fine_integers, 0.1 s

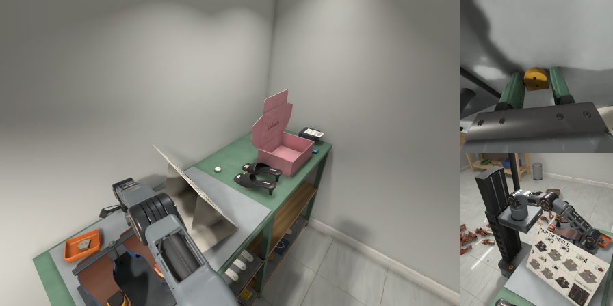R 666 -107 26, -1 0 -100, 92 -38 -1, 44. Base. Camera -2 98 741, 54 -65 -53, -77 -64 0
66642,-10666,2644,-26059,-17425,47,4428,0,0,0

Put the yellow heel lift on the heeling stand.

66643,-10666,2638,-26057,-17423,17,428,1,-1,-2
